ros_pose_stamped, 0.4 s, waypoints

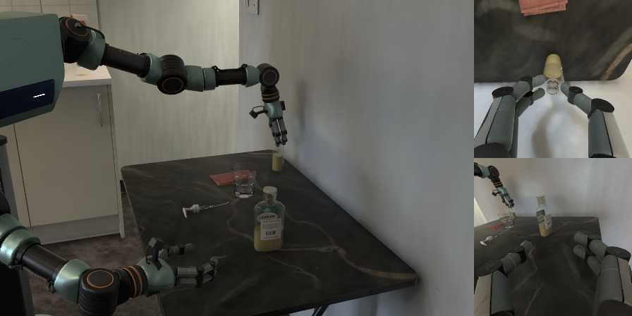R 634 -19 845, 35 93 -10, 93 -36 -6, 66, tips 0 -42 146, 12 41 146, -12 41 146. L 514 727 860, 16 13 -98, -65 76 0, 24, tips 0 21 145, 12 -20 146, -12 -20 146. Camera 1106 -795 1427, -41 83 -36, 90 45 1
right_pose: {position: {x: 0.6337, y: -0.0193, z: 0.8448}, orientation: {x: -0.622, y: -0.403, z: -0.541, w: 0.399}}
right_gripper: {position: 0.0658}
right_thumb: {thumb_x: 0.0000, thumb_y: -0.0421, thumb_z: 0.1455}
right_index: {index_x: 0.0115, index_y: 0.0408, index_z: 0.1461}
right_middle: {middle_x: -0.0115, middle_y: 0.0409, middle_z: 0.1463}
left_pose: {position: {x: 0.5140, y: 0.7269, z: 0.8600}, orientation: {x: -0.342, y: 0.934, z: 0.034, w: 0.099}}
left_gripper: {position: 0.0236}
left_thumb: {thumb_x: 0.0000, thumb_y: 0.0206, thumb_z: 0.1455}
left_index: {index_x: 0.0115, index_y: -0.0200, index_z: 0.1464}
left_middle: {middle_x: -0.0115, middle_y: -0.0201, middle_z: 0.1464}

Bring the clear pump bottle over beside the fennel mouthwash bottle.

right_pose: {position: {x: 0.6339, y: -0.0192, z: 0.8448}, orientation: {x: -0.622, y: -0.403, z: -0.541, w: 0.398}}
right_gripper: {position: 0.0661}
right_thumb: {thumb_x: 0.0000, thumb_y: -0.0423, thumb_z: 0.1455}
right_index: {index_x: 0.0115, index_y: 0.0412, index_z: 0.1462}
right_middle: {middle_x: -0.0115, middle_y: 0.0413, middle_z: 0.1463}
left_pose: {position: {x: 0.5139, y: 0.7269, z: 0.8601}, orientation: {x: -0.342, y: 0.934, z: 0.034, w: 0.099}}
left_gripper: {position: 0.0105}
left_thumb: {thumb_x: 0.0000, thumb_y: 0.0126, thumb_z: 0.1455}
left_index: {index_x: 0.0115, index_y: -0.0140, index_z: 0.1464}
left_middle: {middle_x: -0.0115, middle_y: -0.0141, middle_z: 0.1464}
